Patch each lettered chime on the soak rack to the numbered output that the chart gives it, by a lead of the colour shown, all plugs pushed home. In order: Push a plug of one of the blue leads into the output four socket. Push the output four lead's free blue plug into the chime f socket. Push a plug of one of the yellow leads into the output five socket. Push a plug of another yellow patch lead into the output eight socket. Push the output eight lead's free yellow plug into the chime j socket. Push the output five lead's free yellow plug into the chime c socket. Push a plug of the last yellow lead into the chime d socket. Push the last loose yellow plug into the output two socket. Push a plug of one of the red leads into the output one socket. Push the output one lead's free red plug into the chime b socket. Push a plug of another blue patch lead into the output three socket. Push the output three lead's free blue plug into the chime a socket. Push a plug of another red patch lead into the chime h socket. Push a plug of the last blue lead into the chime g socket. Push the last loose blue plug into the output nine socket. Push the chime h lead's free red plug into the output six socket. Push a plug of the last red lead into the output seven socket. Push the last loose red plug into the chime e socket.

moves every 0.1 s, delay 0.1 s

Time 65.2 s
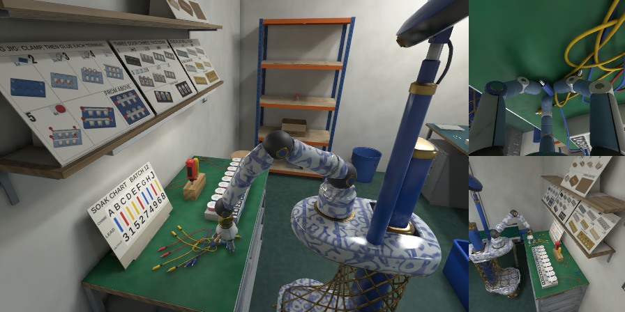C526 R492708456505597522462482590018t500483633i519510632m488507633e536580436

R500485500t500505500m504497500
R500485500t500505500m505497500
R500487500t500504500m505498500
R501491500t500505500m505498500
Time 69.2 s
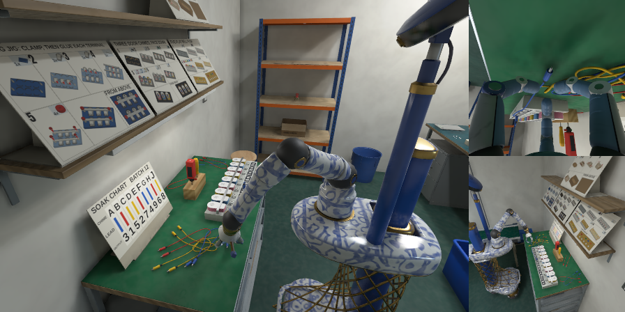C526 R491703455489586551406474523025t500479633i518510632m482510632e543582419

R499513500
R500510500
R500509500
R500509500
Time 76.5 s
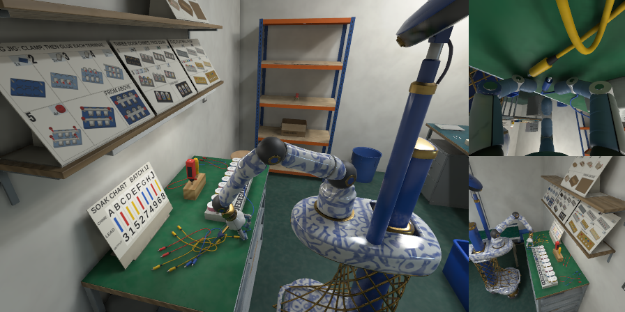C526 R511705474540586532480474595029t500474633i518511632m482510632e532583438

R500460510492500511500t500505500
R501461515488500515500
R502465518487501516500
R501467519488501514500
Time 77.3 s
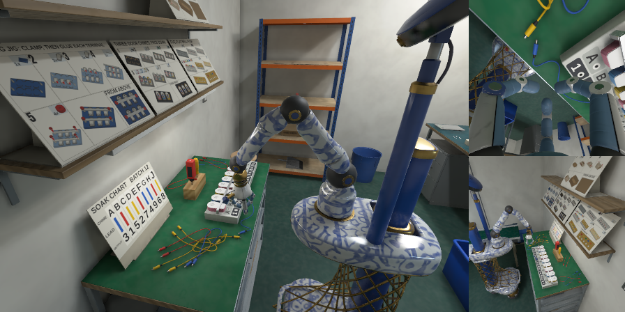C526 R511681483512599510486492599026t500479633i518511633m482510632e551557456

hold
B498502500
B493509500
B487517500
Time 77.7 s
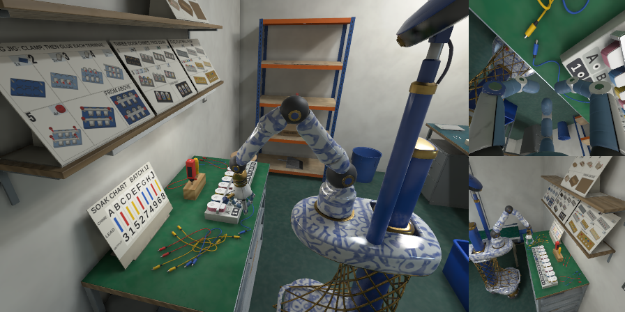C526 R511682483513599510486492599026t500479633i518511633m482510632e551557455

B482523500
B481524500
B483521500
B488515500
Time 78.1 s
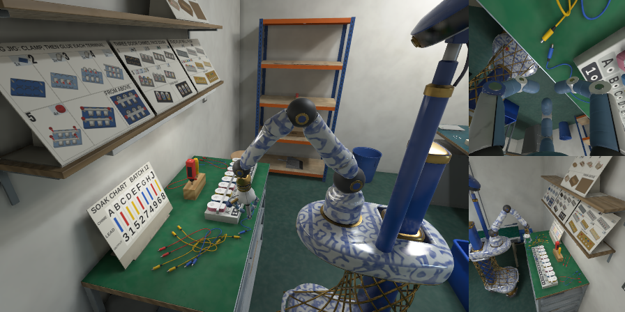C526 R516682472513599510486491599026t500479633i518511633m482510632e556557444

hold
hold
hold
hold
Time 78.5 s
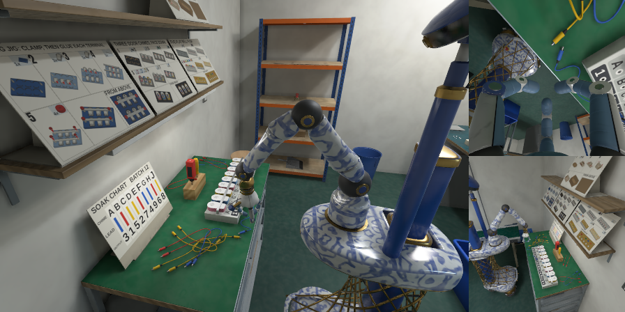C526 R517682469513599510486491599026t500479633i518511633m482510632e557557442

R501501505495511507500
R501503512489522513500
R502503515485529516500
R502503513483530515500
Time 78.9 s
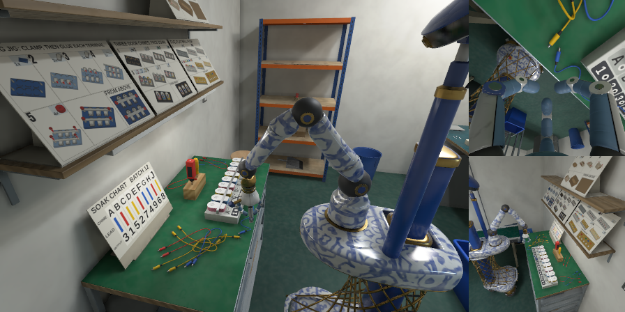C526 R517683471502600499506500600026t500479633i518511633m482510632e561555452

R501503512481530513500
R501503513479530512500
R501505512477530511500
R502507510477527509500
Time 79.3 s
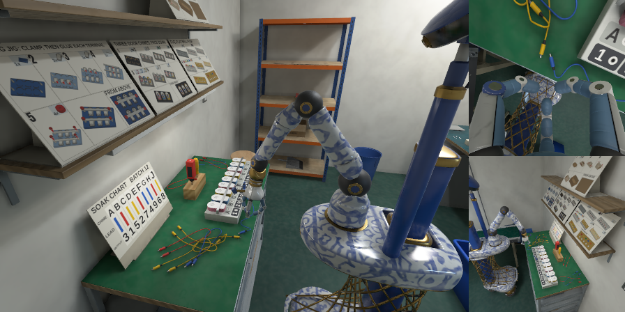C526 R517684476479595477544530585026t500479633i518511633m482510632e567555472

R500510507482520507500
R500512504488512504500
R500510501493506502500
R500506500
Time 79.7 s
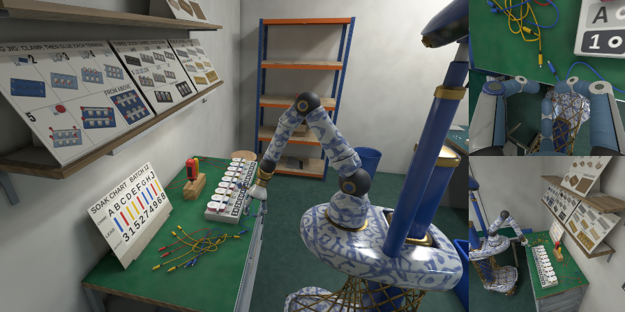C526 R517688478465586464559550563026t500479633i518511633m482510632e569561485

hold
hold
hold
R496510497500505500500t500500499i499499499
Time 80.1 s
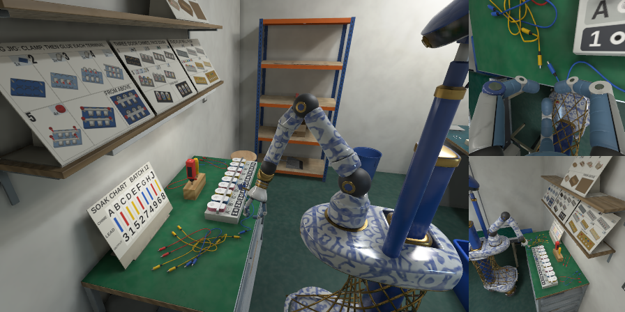C526 R517689478464586463560552562026t500479633i518511633m482510632e569561486

R491522493501511500500t500503498i496497497m503498498
R488528491501515500500t500502500i498498500m502499501
R489528490500516500500t500501500i499499500m501499500e492524521
R493525493500513500500t500503499i496498498m504498498
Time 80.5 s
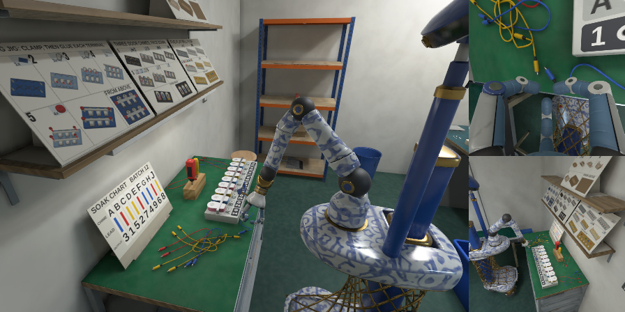C526 R513698475459586469569551552021t500481632i516509632m484509632e566569494

R496521496500508500500t500500499i499500500m501500500
R498516499500504500500t500502499i497498498m504498498
R500513500t500500501i502501502m499501502
R500511500501501501500t500501500i499499500m501499500
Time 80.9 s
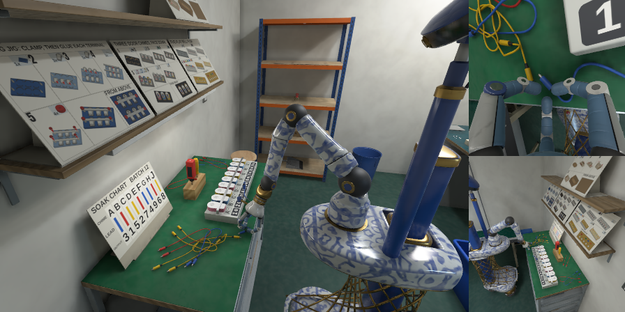C526 R511707474456586473574551544017t500482631i514508631m486508631e560575494

R500509500t500500502i502501502m498501502
R500506500t500500501
Ri502503502m498502501
Rm498503502
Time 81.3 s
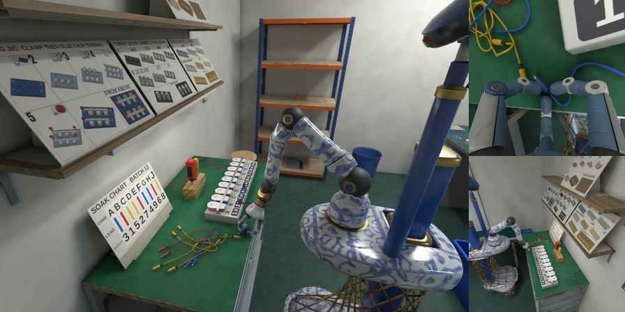C526 R511709474455586474574551544016t500482633i514506631m486506631e558576492

Ri502505503m497504502
Ri503506503m497505503
hold
Rt500503500i500503503m500502502
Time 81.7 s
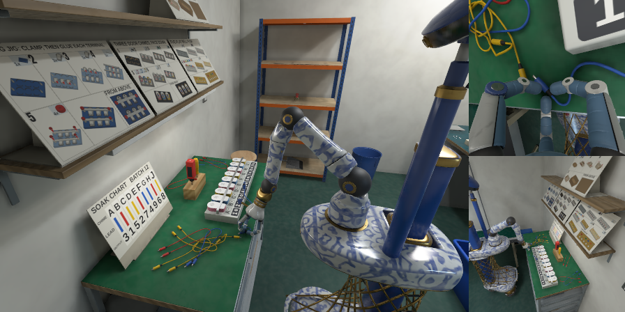C526 R511709474456586475574551544016t500482633i514506631m486507631e558576492

Rt500505500i497500502m503500502
Rt500505500
Rt500499500i496499501m504499501
Rt500499500i495499500m505499500
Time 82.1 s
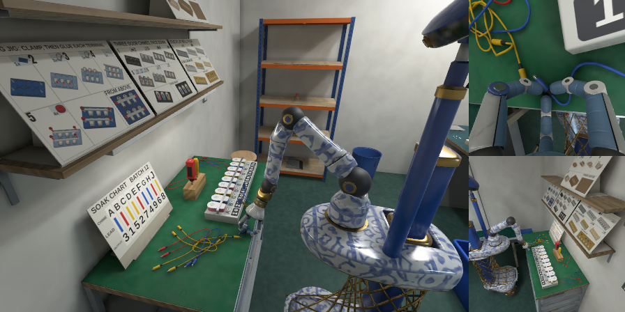C526 R511709474455586475574551544013t500485633i514506633m487506633e558576492

Ri499501500m505499500
Rm506499500
Rm506499500
Ri498502500m502501499
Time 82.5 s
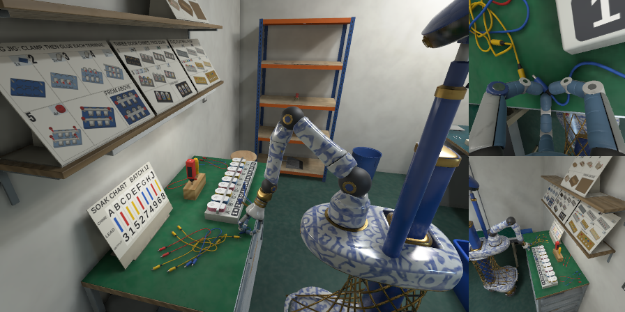C526 R511709474455586475574551544011t500484632i513505633m491504633e558576492

Rt500503499i494500498m504499497
R498503499t500504498i493499497m505499496
R498501498
R499498498
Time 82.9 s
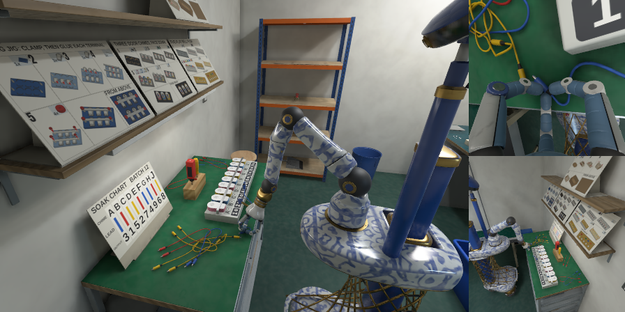C526 R511709474455586475574551544008t500486631i512505632m492503632e558576492

R499492497m504498497
R499487498t500502500i493498497m505498497
R500482499i493498497m506497496
R500478500t500503499i493497496m507497495e520485505
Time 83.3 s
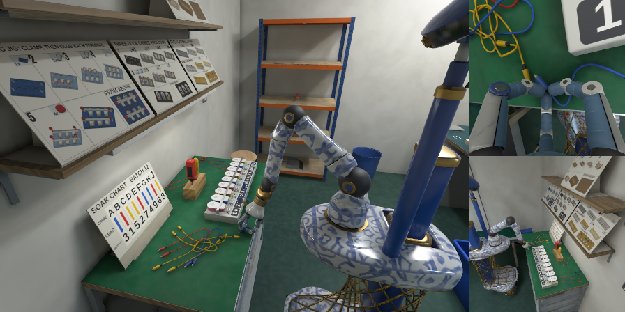C526 R511705474455586474574551544005t500488631i511505632m493503632e561572492

R500476500i492497495m508497494e523485506
R500478500t500504498i491496494m510496493e521486504
R500486500i490496494e513492502
Re505497501
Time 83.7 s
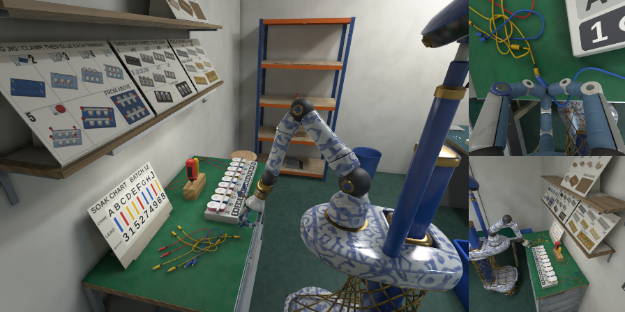C526 R511696474455586474574551544003t500490630i510504632m493502632e569566493

Rt500503499m510496493
hold
R501498500
R500489501500499500500m511496493
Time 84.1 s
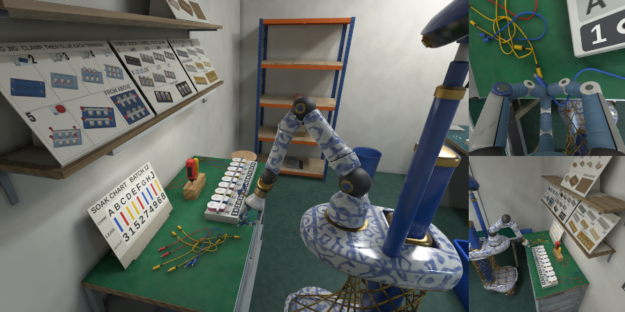C526 R511695474455586474574552544002t500491630i510503632m493502633e570566493

R500478504
R500465510503495502500i490496493
R501458514506490505500t500504498
R501457517509485507500
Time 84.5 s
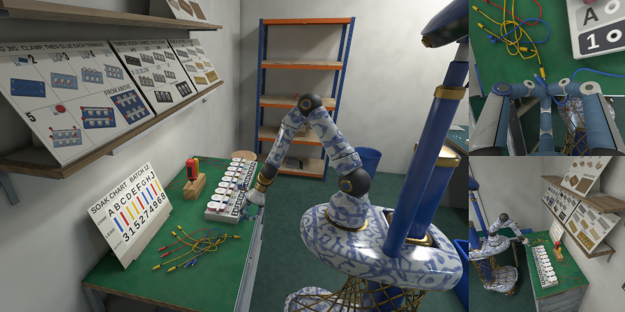C526 R511684477455586474570552549002t500491630i510503632m493502633e577556486

R501460521511482509500m511496492
R501463523513480510500i489496493
R501467524515479510500
R501470528515479510500
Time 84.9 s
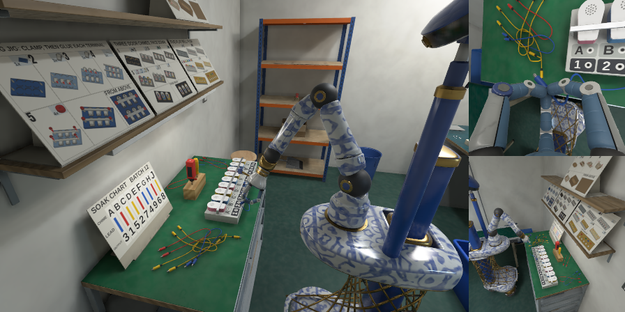C526 R511668485450584477548549573002t500491630i510503633m493502633e586548478

R500472531515479510500
R500475533516479510500
R501479534516479510500
R501482537517479509500
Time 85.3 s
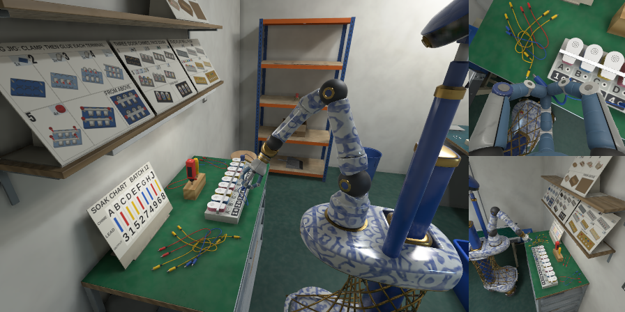C526 R512656500445581480512531594002t500491630i510503633m493502633e591547477

R501485539517480509500
R501488540517480509500
R501490541517480509500
R501493541518481509500
